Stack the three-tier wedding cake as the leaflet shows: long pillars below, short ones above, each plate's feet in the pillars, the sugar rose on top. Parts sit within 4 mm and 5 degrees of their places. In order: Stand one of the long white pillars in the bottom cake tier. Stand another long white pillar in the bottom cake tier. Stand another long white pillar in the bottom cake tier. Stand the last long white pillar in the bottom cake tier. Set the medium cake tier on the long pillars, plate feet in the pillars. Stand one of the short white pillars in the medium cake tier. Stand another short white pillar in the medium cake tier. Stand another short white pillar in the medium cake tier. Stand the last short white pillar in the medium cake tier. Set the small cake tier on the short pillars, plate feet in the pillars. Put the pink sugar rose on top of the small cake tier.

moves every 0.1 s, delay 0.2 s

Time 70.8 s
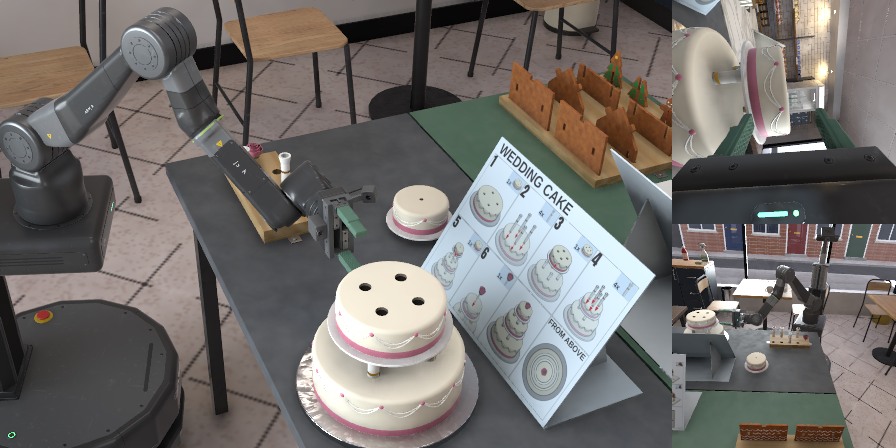C537 R508733544539495408497400504077e419677620

R501447499
R501449499
R500454499
R499461500
R499469500
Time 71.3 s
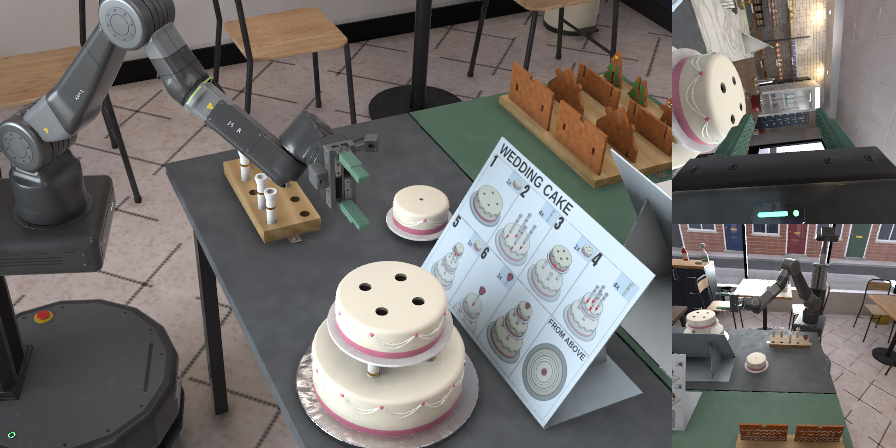C537 R509706543539495408497400504077e410667625

R499479501
R499489501
hold
hold
hold
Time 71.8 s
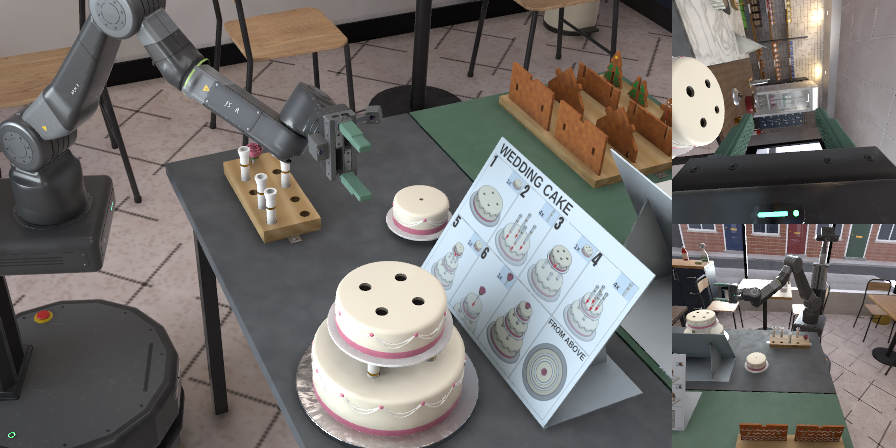C537 R509697543539495408497400504077e408664627

hold
hold
R498500501
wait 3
B501496500
B504487500
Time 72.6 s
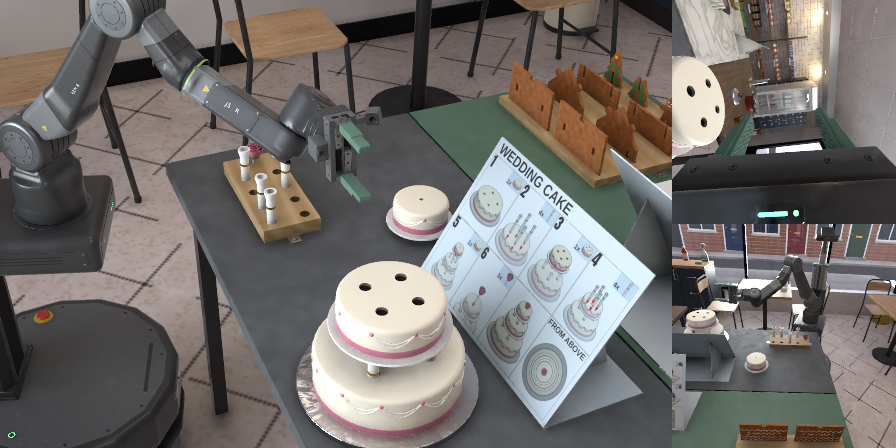C537 R509697543539495408497400504077e408664626

R499500499 B509475500
B513463500
B516454500
B517447500
B519443500
